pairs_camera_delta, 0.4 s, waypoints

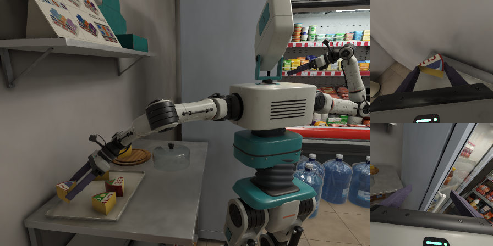R 633 -302 1272, -58 17 80, 72 -36 60, 128. L -431 252 828, -68 70 -22, -49 -21 85, 79. Base. Camera 525, -1 -97 -25

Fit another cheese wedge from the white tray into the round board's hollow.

R: position x=+0 y=+0 z=+0 | L: position x=-4 y=-13 z=-7 rotation rx=-0.1 ry=+16.3 rz=+4.6 grip=-4 | base forward=+0 left=+0 turn_left=+0.0
